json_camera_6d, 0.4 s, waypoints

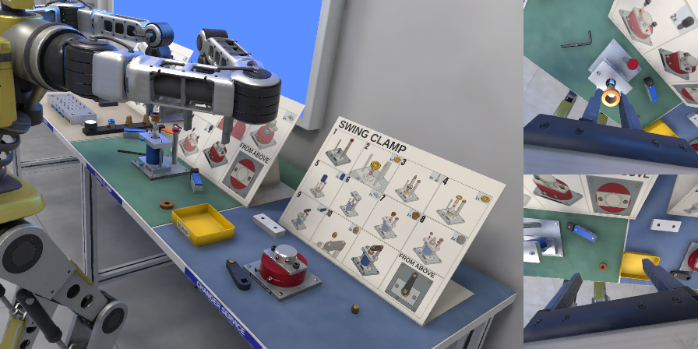R -133 -102 1130, -12 91 40, 82 32 -47, 108. L -291 -170 1297, -12 91 40, 92 26 -31, 31. Base. Camera 567, 12 -91 -40
{"right": {"position": [-0.133, -0.102, 1.130], "rotation": [0.553, -0.272, 0.788, 0.824, 0.317, -0.469], "gripper": 0.108}, "left": {"position": [-0.291, -0.170, 1.297], "rotation": [0.380, -0.325, 0.866, 0.917, 0.256, -0.307], "gripper": 0.031}, "base": [0.000, 0.000, 0.000]}

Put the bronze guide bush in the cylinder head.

{"right": {"position": [-0.133, -0.102, 1.130], "rotation": [0.553, -0.272, 0.788, 0.824, 0.317, -0.469], "gripper": 0.108}, "left": {"position": [-0.292, -0.157, 1.303], "rotation": [0.380, -0.325, 0.866, 0.917, 0.256, -0.307], "gripper": 0.001}, "base": [0.000, 0.000, 0.000]}
